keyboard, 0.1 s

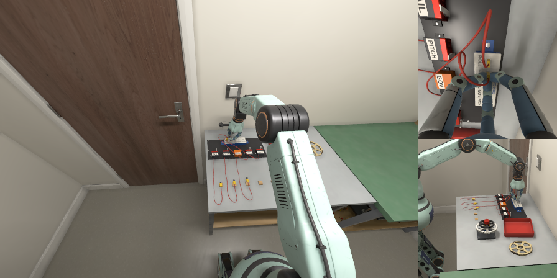R 146 644 597, -9 100 0, 40 4 92, 0, tips 0 -8 146, 7 6 146, -4 3 144. Base. Camera 688, 0 74 68, 100 0 0

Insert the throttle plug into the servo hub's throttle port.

> z10
